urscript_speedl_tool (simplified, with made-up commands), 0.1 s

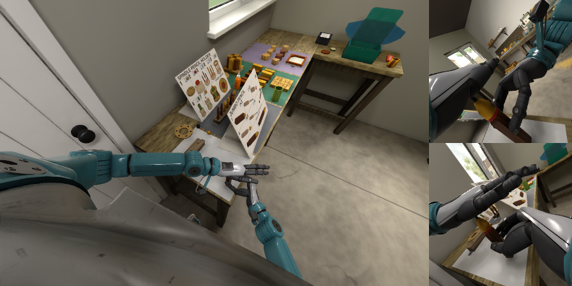R 64 598 264, -84 20 50, 50 -5 86, 17, tips 14 29 124, 23 61 125, 6 61 125. L 113 582 258, 46 89 4, -88 46 -7, 30, tips 55 -104 74, 26 -143 97, 4 -153 102. Base. Head 25 53. Camera 668, 0 80 60, 100 0 0

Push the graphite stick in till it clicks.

right: speedl(in_tool([0.000, 0.000, 0.000, 0.00, 0.00, 0.00]), a=5)
right: rq_move(248)
right: set_thumb([0.000, 0.000, 0.000])
right: set_index([0.000, 0.000, 0.000])
right: set_middle([0.000, 0.000, 0.000])
left: speedl(in_tool([0.001, 0.009, 0.021, 0.00, 0.00, 0.00]), a=5)
left: rq_move(176)
left: set_thumb([0.000, 0.000, 0.000])
left: set_index([0.000, 0.000, 0.000])
left: set_middle([0.000, 0.000, 0.000])
set_base([0.000, 0.000, 0.00])
set_head([0.00, 0.00])
